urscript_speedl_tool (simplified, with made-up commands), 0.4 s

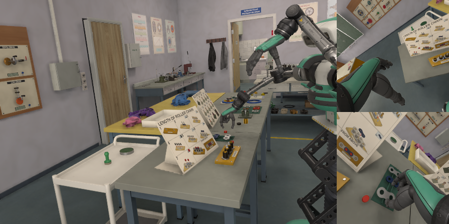R 340 489 1611, -1 100 0, -91 0 41, 29, tips 15 15 124, 16 74 126, 6 44 75, -10 40 66, -22 39 60. L 370 96 1015, 0 100 0, 99 0 -17, 96, tips 15 12 123, 21 -106 124, 4 -106 125, -13 -107 122, -28 -104 102. Base. Camera 584, -2 22 98, 100 9 0

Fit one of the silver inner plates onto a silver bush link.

right: speedl(in_tool([-0.046, 0.017, 0.109, 0.00, 0.00, 0.00]), a=5)
right: rq_move(192)
right: set_thumb([-0.001, 0.020, 0.000])
right: set_index([0.000, -0.003, -0.001])
right: set_middle([0.000, 0.000, -0.002])
right: set_ring([0.000, 0.000, 0.002])
right: set_little([0.002, 0.000, 0.000])
left: speedl(in_tool([0.000, 0.000, 0.000, 0.00, 0.00, 0.00]), a=5)
left: rq_move(0)
left: set_thumb([0.000, 0.000, 0.000])
left: set_index([0.000, 0.000, 0.000])
left: set_middle([0.000, 0.000, 0.000])
left: set_ring([0.000, 0.000, 0.000])
left: set_little([0.000, 0.000, 0.000])
set_base([0.000, 0.000, 0.000])
